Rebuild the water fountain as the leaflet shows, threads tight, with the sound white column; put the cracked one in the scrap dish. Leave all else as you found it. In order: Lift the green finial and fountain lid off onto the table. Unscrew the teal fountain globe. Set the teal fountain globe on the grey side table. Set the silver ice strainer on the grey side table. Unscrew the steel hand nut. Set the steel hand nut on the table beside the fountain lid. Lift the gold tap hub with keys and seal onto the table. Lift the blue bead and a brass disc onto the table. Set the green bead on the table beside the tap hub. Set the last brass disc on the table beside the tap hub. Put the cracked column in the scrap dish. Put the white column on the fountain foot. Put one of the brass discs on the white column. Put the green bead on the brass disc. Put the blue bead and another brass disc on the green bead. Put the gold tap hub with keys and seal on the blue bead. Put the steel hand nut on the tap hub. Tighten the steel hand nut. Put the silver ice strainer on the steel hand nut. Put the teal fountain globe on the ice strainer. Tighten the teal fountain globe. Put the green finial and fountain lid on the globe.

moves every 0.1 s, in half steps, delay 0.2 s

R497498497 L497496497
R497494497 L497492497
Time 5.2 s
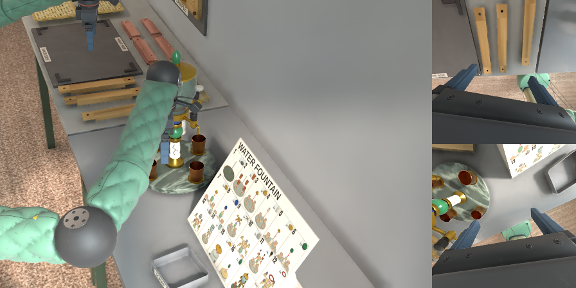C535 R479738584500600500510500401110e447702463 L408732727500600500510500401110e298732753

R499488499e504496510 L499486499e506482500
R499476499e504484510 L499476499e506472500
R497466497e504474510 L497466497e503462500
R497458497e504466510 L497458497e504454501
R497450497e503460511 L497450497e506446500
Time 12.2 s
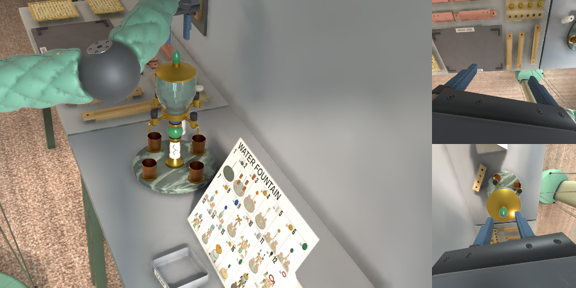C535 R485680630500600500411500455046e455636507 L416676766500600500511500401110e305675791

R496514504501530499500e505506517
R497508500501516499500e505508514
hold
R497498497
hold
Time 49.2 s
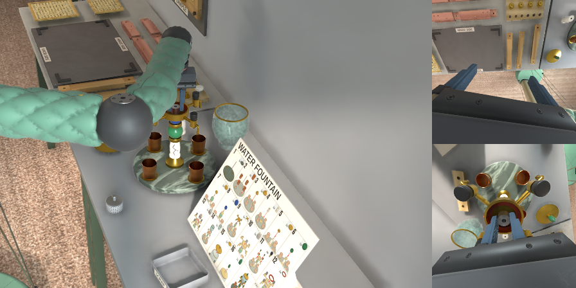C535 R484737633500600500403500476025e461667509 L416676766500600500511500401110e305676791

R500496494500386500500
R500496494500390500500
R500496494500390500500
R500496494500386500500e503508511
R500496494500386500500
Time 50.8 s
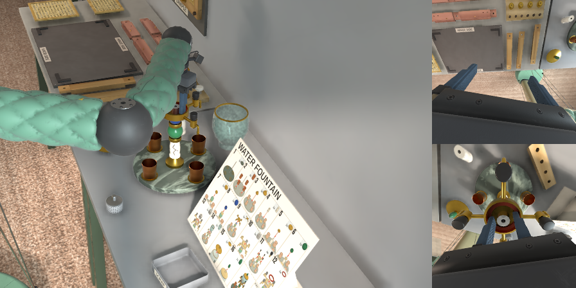C535 R484737633500600500584500446038e461669508 L416676766500600500511500401110e305676791

R497498497500596500500
R499498499500612500500e503502514
R499498499500612500500
R497496497501612499500
R497496497501612499500e503500514
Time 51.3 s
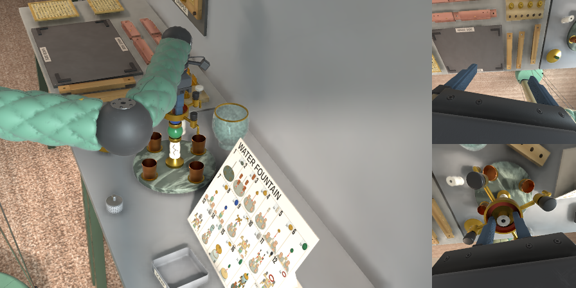C535 R484737633500600500538500408038e461669509 L416676766500600500511500401110e305676791

R497496497500612500500
R499496499500612500500
R499498499500614500500
R499496499500612500500e503498514
R497498497500610500500
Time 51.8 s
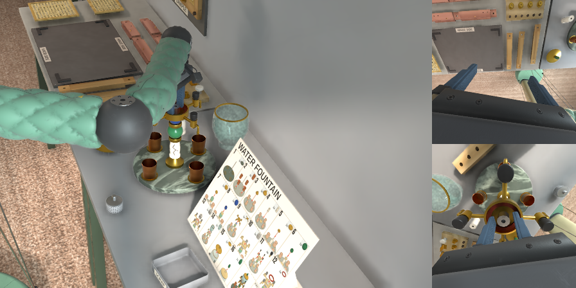C535 R484737633500600500439500421038e461667509 L416676766500600500511500401110e305676791

R497496497501614499500
R497498497501612499500
R497496497500612500500e501498510
R497498497500614500500
R499498499500614500500
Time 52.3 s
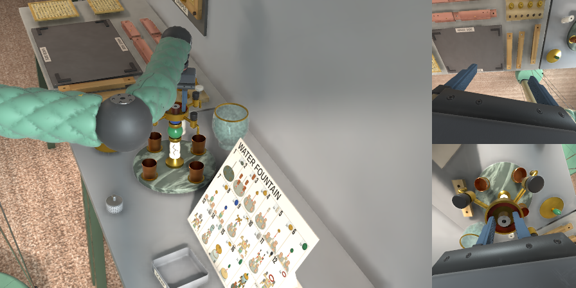C535 R484737633500600500401500512038e461666508 L416676766500600500511500401110e305675791

R499496499500614500500
R500496497500612500500e503496514
R499496496500610500500
R497496497500612500500
R497498497500614500500
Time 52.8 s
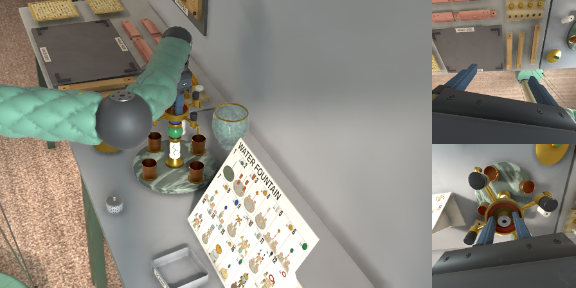C535 R484737633500600500452500588038e461665509 L416676766500600500511500401110e305676791

R499496499500614500500
R499498499500612500500e503494517
R497498497500608500500
R497496497500594500500
R497496497500570500462
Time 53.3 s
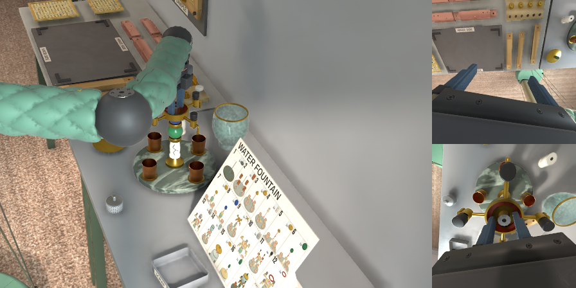C535 R484737633500600500559500581038e461663509 L416676766500600500511500401110e305676791

R499496499500542500500
R499496499500516500500
hold
hold
hold
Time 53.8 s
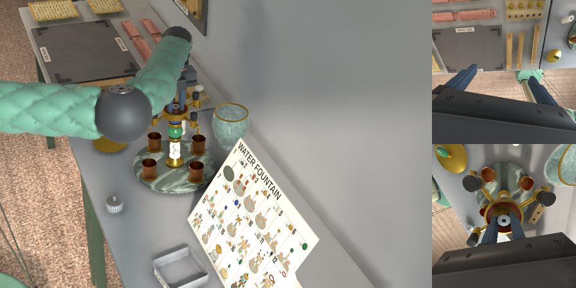C535 R484737633500600500593500538025e461661509 L416676766500600500511500401110e305676791

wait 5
R496496499500454500500
R496496499500408500500
R496496499500388500500e503508511
R496496499500386500500
R496496499500386500500
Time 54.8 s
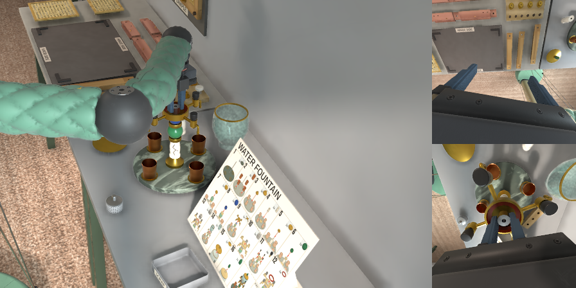C535 R484737633500600500582500557025e461663509 L416676766500600500511500401110e305676791

R496496499500384500500
R496496499500388500500
R494496497500386500500
R496496496500386500500e503510511
R496496496500386500500
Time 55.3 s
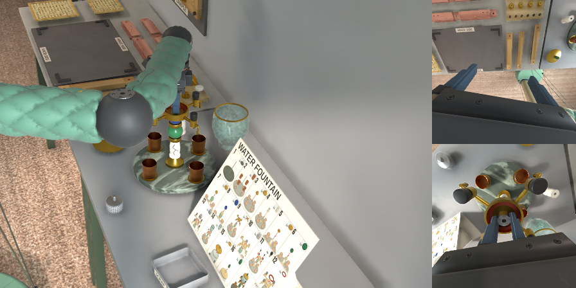C535 R484737633500600500482500598025e461664509 L416676766500600500511500401110e305676791

R496496496500386500500
R496496496500384500500
R496496496500386500500e503508511
R496496496500384500500
R496496496500384500500
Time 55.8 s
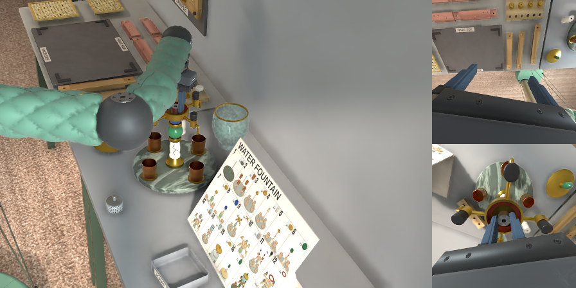C535 R484737633500600500406500535025e461666509 L416676766500600500511500401110e305676791

R499496496500386500500
R499496496500386500500
R499496496500384500500e503506514
R499496496500386500500
R499496496500388500500
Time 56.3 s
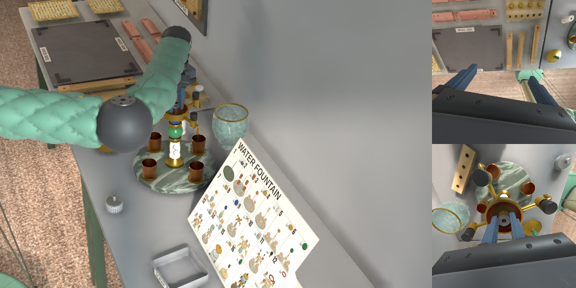C535 R484737633500600500417500445025e461668509 L416676766500600500511500401110e305676791

R499496496500386500500
R499496496500388500500e503508511
R499496496500388500500
R500496497500390500500
R499496499500396500500
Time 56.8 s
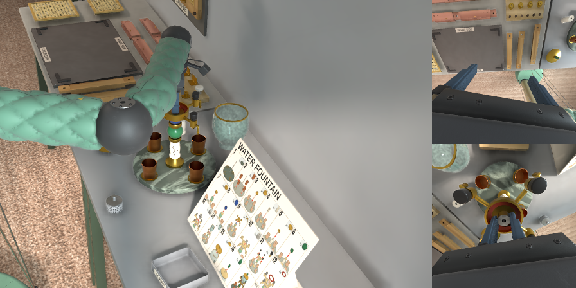C535 R484737633500600500517500401025e461668508 L416676766500600500511500401110e305676791

R499496499500414500513e503502514
R499496499500448500500
hold
hold
R497498497500508500500
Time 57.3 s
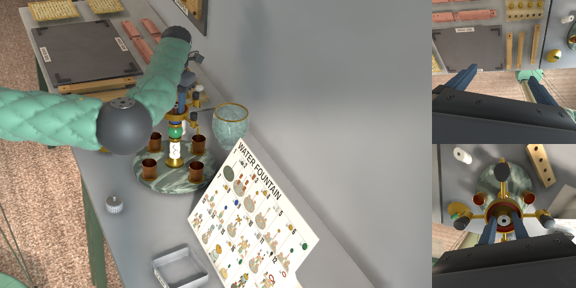C535 R484737633500600500583500444038e461668508 L416676766500600500511500401110e305676791

R497498497500546500500
R497496497500588500500
R497496497500608500500
R497496497500614500500
R499498499500612500500e503500514
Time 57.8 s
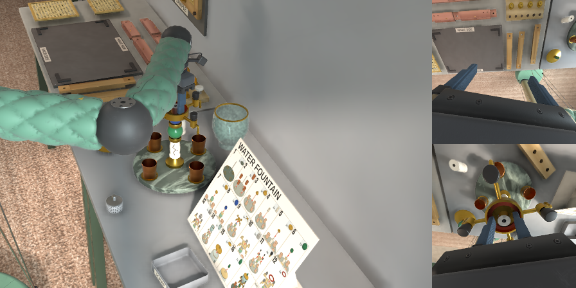C535 R484737633500600500562500421038e461669509 L416676766500600500511500401110e305676791

R499498499501612499500
R497496497501612499500
R497496497500612500500
R497496497500612500500e503500514
R499498499500610500500
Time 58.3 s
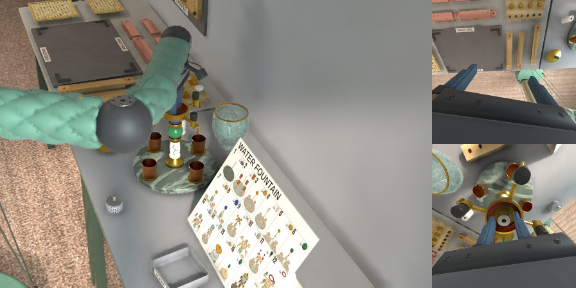C535 R484737633500600500463500407038e461668508 L416676766500600500511500401110e305676791

R500498497500610500500
R497498497500614500500e503500514
R497496497501612499500
R497496497501612499500
R497498497500612500500
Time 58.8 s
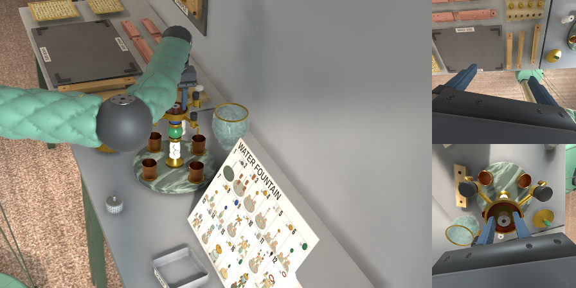C535 R484737633500600499401499485038e461666509 L416676766500600500511500401110e305676791

R499498499500612500500e503498514
R499498499500612500500
R499496499500612500500
R497496497500612500500e501498510
R499496496500612500500
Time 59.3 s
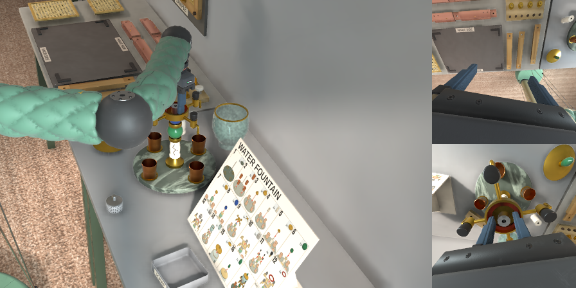C535 R484737633500600500437500578038e461665509 L416676766500600500511500401110e305675791

R500496497500612500500
R499496499500612500500
R497498497500614500500e503496514
R497498497500612500500
R497496497500598500500
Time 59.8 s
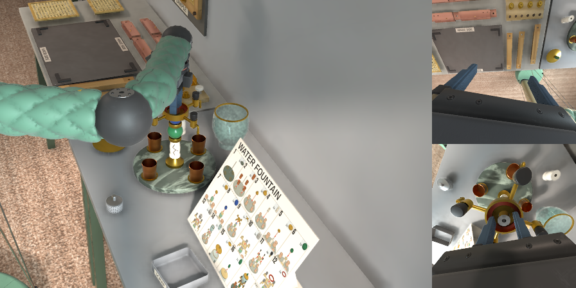C535 R484736633500600500535500594038e461663509 L416676766500600500511500401110e305676791

R497496497500578500462
R499496499500550500500
R499498499500524500500
hold
hold
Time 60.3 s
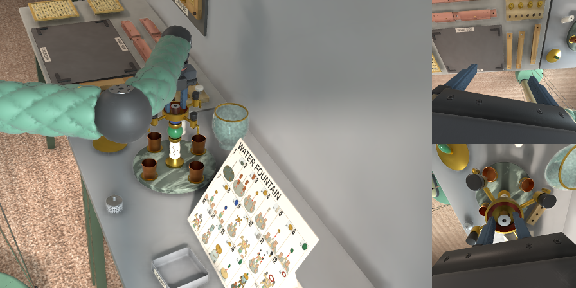C535 R484736633500600500592500540038e461662509 L416676766500600500511500401110e305676791

hold
R497496497
hold
hold
R497496497500454500500
R497496497500408500500e503508511
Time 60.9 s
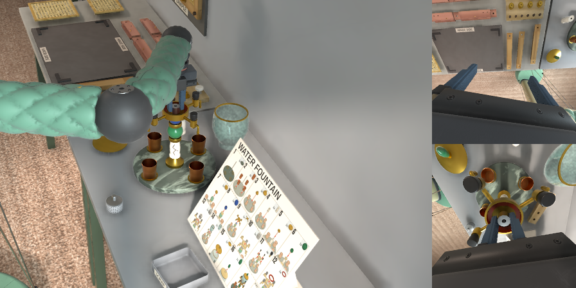C535 R484737633500600500593500538025e461662509 L416676766500600500511500401110e305676791

R497496497500388500500
R497496497500390500500
R497496497500386500500
R497496497500386500500
R497496497500388500500e503510511
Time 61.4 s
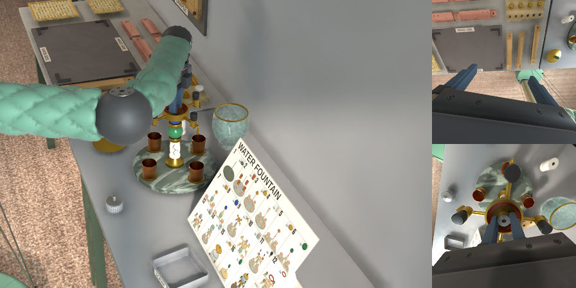C535 R484737633500600500533500594025e461663509 L416676766500600500511500401110e305676791

R497496497500388500500
R497496497500386500500
R497496497500388500500
R497496497500386500500e503508511
R497496497500386500500
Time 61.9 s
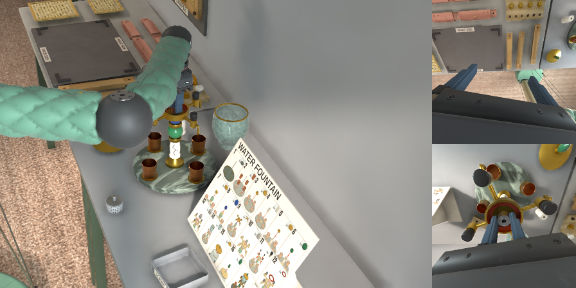C535 R484737633500600500444500583025e461665509 L416676766500600500511500401110e305676791

R497496497500386500500
R497496497500388500500
R497496497500386500500
R497496497500386500500e503508511
R497496497500386500500
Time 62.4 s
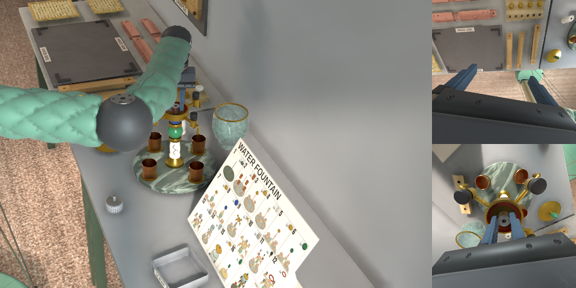C535 R484737633500600500401500483025e461667509 L416676766500600500511500401110e305676791

R497496497500388500500
R497496497500386500500
R497496497500388500500e503504514
R497496497500388500500
R497496497500386500500
